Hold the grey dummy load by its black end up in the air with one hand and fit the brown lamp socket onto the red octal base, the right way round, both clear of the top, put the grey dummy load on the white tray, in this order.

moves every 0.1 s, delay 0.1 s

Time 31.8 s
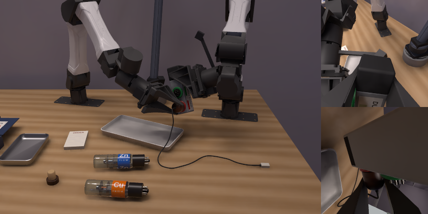C524 R516596461581538454547412510030 L508581484418542538552529580049

R501505509
hold
R501505508506498500514
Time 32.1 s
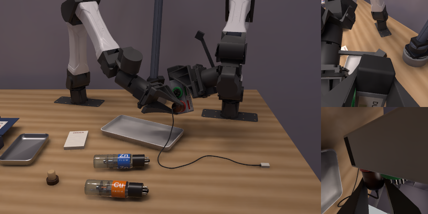C524 R516596461581538455547412510030 L508581484418542538552529580049

R501504510504495501500 L497491496493500509500
R501504511502494501500 L496489496496499508500
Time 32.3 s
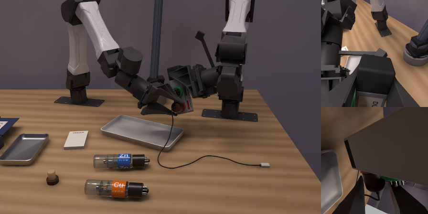C524 R516597462581538456546412509044 L508581483417542537552533579049

R498502510500494502500 L497489498500498506500
R495500509 L498491500502499504500
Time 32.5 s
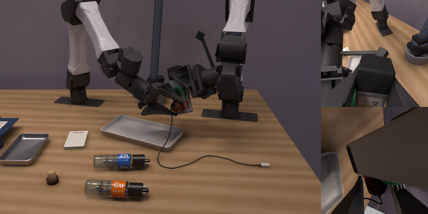C524 R516596462582538457546412509045 L508581483417542537552534578049

R487497508 L498492499503499503500
R479493508 L498494500502500503500
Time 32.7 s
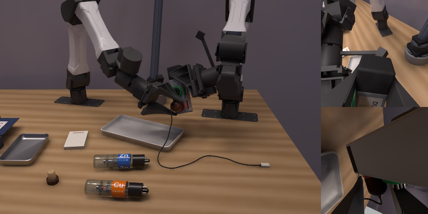C524 R515596462582538457547412510044 L508580484417542537552533579049

R471489507 L498497502500502501500
R465486505502497501500 L498501507496506499500
